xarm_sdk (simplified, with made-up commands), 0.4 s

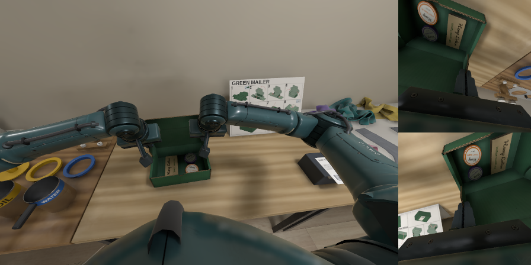R 458 -96 177, 47 -2 -88, 9 100 2, 2. L 458 107 177, 46 1 -89, -7 100 -2, 2. Base. Head -10 43. Camera 111 -15 535, 72 -13 -68, -18 -98 0
right.set_servo_cartesian([458.5, -96.2, 176.6, 178.4, 27.7, 174.0])
right.set_gripper_position(16)
left.set_servo_cartesian([458.2, 107.1, 176.8, -178.5, 27.6, -175.5])
left.set_gripper_position(16)
base.move(0.0, 0.0, 0.0)
head.move(-10.1, 43.0)

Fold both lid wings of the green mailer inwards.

right.set_servo_cartesian([426.5, -92.4, 143.0, 172.4, 48.1, 166.8])
right.set_gripper_position(1)
left.set_servo_cartesian([426.7, 105.3, 144.2, -171.2, 48.1, -167.4])
left.set_gripper_position(3)
head.move(-9.9, 42.9)
